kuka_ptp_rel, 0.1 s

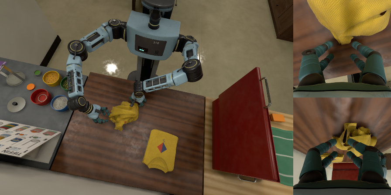R joints 93 39 -100 62 125 -73 -162, 595 -184 892, 0 50 -87, -100 2 1, 24, tips 19 -20 131, 19 20 131, -19 20 131, -19 -20 131. L joints 113 7 -124 97 -67 59 -35, 423 -6 832, 0 0 -100, -35 -94 0, 44, tips 19 30 131, 19 -30 131, -19 -30 131, -19 30 131. Torso joints 618. Base. Camera 778 30 1783, -39 2 -92, -19 98 10

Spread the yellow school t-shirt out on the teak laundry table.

R: PTP_REL {A1 -0.04, A2 -0.05, A3 0.04, A4 -0.10, A5 -0.01, A6 -0.04, A7 -0.03}
R: GRIP(24.2)
L: PTP_REL {A1 -0.03, A2 0.00, A3 0.00, A4 -0.05, A5 0.01, A6 0.02, A7 -0.04}
L: GRIP(44.5)
